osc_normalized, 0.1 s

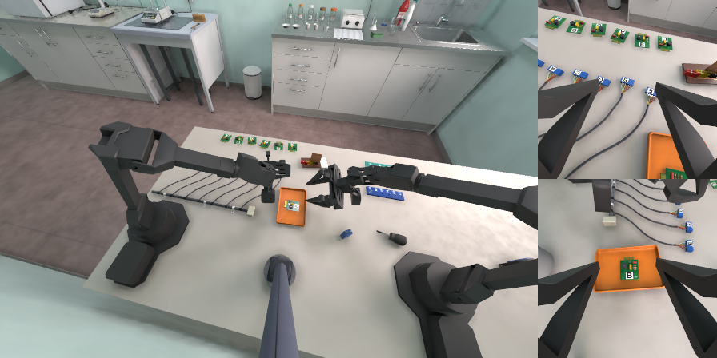R 252 -55 125, -4 75 -66, 100 5 0, 64. L 354 110 113, 75 14 -64, 19 -98 1, 64. Camera -89 15 658, 56 12 -82, 21 -98 0

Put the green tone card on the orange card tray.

[-0.003, -0.005, 0.018, 0.009, 0.000, 0.000, -0.95, 0.000, 0.000, 0.000, 0.000, 0.000, 0.000, -0.92]
